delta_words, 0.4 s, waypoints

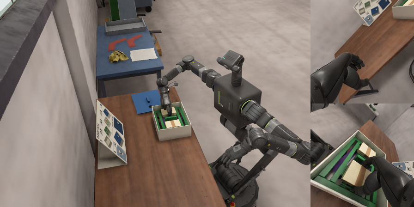R 6 1264 1674, 0 100 -1, 17 -1 -99, 69, tips 15 5 124, 24 89 125, 6 89 125, -10 43 56, -22 41 51. L 325 1141 1018, 0 100 0, 100 0 -4, 40, tips 15 -19 125, 21 -74 125, 4 -75 125, -12 -75 121, -28 -76 109. Base. Camera 1356, -4 58 81, 100 7 0

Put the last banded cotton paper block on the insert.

R down 8 cw 1 close 15t500514499i500494500m500492500r500499500l501500500 L right 0 tipaway 0 open 1t500500500i500500500m500499500l499500501 B500500500
